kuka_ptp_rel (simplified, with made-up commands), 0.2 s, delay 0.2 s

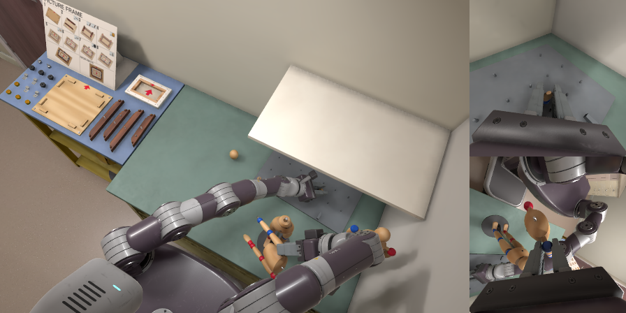R joints 33 3 -4 115 -154 -101 104, 267 -212 392, -21 65 -73, -56 54 63, 20. L joints -33 79 9 43 -63 -17 -129, 630 -258 42, 52 -66 -53, -79 -61 -1, 20. Torso joints 713. Base. Camera 55 -173 1284, 39 21 -90, 49 -87 0

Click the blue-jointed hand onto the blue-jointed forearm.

R: GRIP(0.0)
L: PTP_REL {A1 -0.02, A2 -0.96, A3 0.35, A4 0.64, A5 0.17, A6 -0.01, A7 -0.17}
L: GRIP(0.0)
